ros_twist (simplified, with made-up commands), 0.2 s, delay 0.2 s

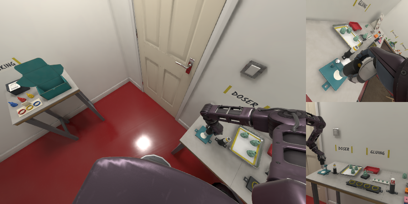R 429 -275 144, 0 0 -100, -22 -98 0, 44, tips 13 11 104, 20 68 106, 5 67 105, -9 34 55, -18 32 50. Base. Camera 118 19 786, 52 17 -84, 30 -95 0

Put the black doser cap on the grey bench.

twist: {linear: {x: -0.002, y: -0.003, z: 0.001}, angular: {x: 0.00, y: 0.01, z: 0.15}}
gripper: {position: 0.021}
thumb: {thumb_x: 0.000, thumb_y: 0.011, thumb_z: 0.000}
index: {index_x: 0.000, index_y: -0.022, index_z: 0.000}
middle: {middle_x: 0.000, middle_y: 0.005, middle_z: 0.001}
ring: {ring_x: 0.000, ring_y: 0.000, ring_z: 0.000}
little: {little_x: 0.000, little_y: 0.000, little_z: 0.000}
cmd_vel: {linear: {x: 0.000, y: 0.000}, angular: {z: 0.00}}
